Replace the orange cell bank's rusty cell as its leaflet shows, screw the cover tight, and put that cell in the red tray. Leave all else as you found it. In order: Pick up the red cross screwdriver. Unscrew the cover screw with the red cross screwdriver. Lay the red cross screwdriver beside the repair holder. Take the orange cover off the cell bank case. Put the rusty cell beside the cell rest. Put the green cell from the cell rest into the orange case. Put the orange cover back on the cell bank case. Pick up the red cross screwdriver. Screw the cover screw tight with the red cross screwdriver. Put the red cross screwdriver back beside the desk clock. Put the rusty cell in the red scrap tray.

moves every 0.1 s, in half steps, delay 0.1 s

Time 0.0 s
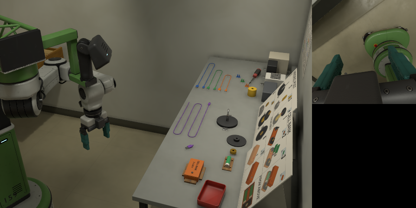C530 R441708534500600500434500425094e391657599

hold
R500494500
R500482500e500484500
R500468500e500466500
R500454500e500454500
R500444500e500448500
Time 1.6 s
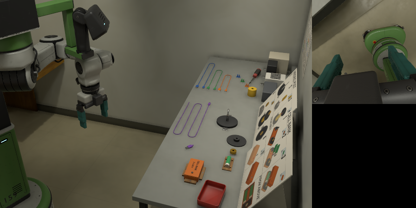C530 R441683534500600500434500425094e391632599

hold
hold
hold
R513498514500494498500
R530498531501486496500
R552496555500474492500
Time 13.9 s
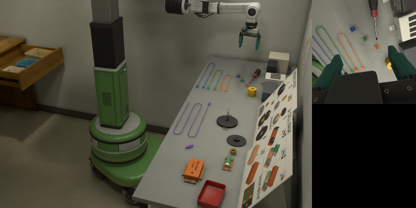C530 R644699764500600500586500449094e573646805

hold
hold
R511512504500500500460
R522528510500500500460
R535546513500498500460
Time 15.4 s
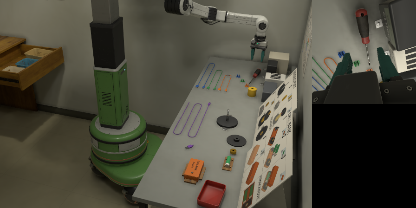C530 R663722771500600500587500451053e584653795

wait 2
R505512505
R509526515
R515544524
R519556533
R521564537
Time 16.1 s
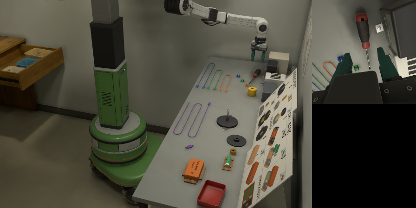C530 R665729775500600500587500451053e586656791

R521564537
R516558528
R509552517
R505544507
R503540504
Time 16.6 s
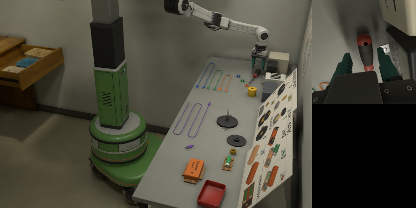C530 R669744782500600500587500451053e591661784

R500534502
R500528500
R500516498
hold
hold
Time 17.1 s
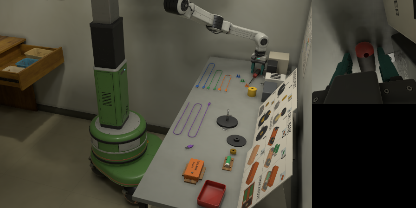C530 R669751782500600500587500451053e592663780

R500498500500500500460
R500498500500500500460
R500498500500500500460
hold
R498500500500500500460
R498500500500500500466
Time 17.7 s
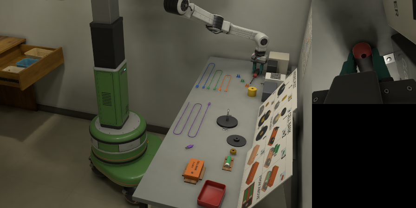C530 R669751782500600500587500451033e592663780

hold
hold
R500500500
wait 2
R500484500e498488513
R500464500e494482522
R500436500e488474531
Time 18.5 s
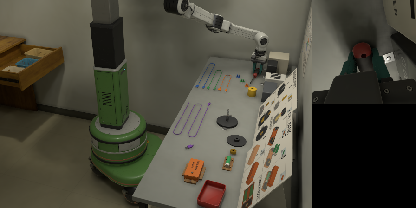C530 R669748782500600501587500451033e591661783

R500416500e487468535
R500404500e487462537
R500400500e490458534
R500402498e494456530
R498408500e495456525
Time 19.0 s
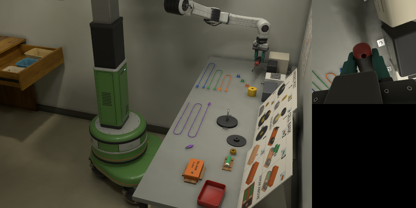C530 R669724782500600500587500451033e588651792

R498432500
R500454500
R500478498
hold
hold
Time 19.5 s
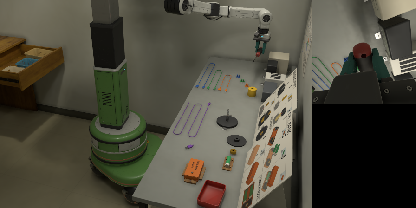C530 R669713782500600500587500451033e588647794

hold
B500498500
B499491500
B499481500
B499470500
B498461500
